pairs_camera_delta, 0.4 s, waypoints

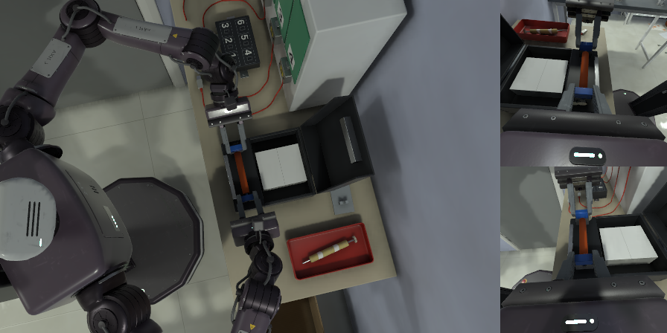R -6 82 1152, -19 -72 67, 97 -23 3, 31. L -37 -52 1174, 18 88 43, -97 22 -4, 31. Base. Camera 1248, 1 -16 -99

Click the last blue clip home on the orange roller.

R: position x=+0 y=+3 z=+13 rotation rx=-2.1 ry=-0.1 rz=+0.6 grip=-31 | L: position x=-1 y=+0 z=+2 rotation rx=+0.1 ry=-0.3 rz=+0.4 grip=-31 | base forward=+0 left=+0 turn_left=+0.0
